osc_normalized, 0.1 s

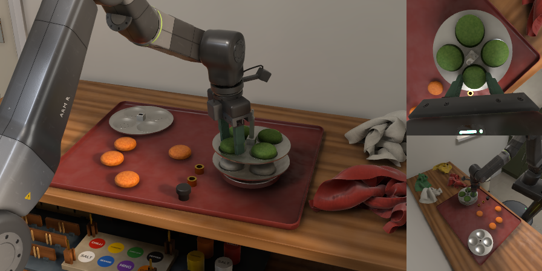R 329 559 102, 8 7 -99, 64 -77 0, 53. Base. Camera 502 -521 702, -19 86 -47, 98 21 -1

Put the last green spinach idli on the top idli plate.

[0.000, 0.000, 0.000, 0.000, 0.000, 0.000, -0.19, 0.000, 0.000, 0.000]
